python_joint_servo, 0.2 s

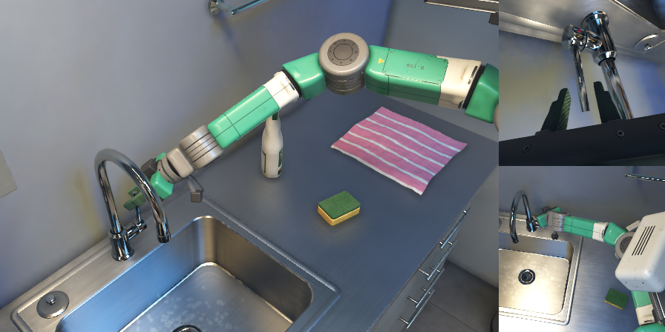R joints 10 92 -122 62 62 -24 63, 751 246 137, 69 31 -65, -37 93 5, 34. Torso joints 267. Base. Camera 213 860 910, 28 -70 -66, -93 -37 0
arm.servo_j([0.169, 1.611, -2.127, 1.076, 1.080, -0.411, 1.105])
arm.gripper.move(0.034)
torso.move(0.267)
base.move(0.000, 0.000, 0.000)

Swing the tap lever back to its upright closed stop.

arm.servo_j([0.178, 1.615, -2.122, 1.093, 1.063, -0.416, 1.120])
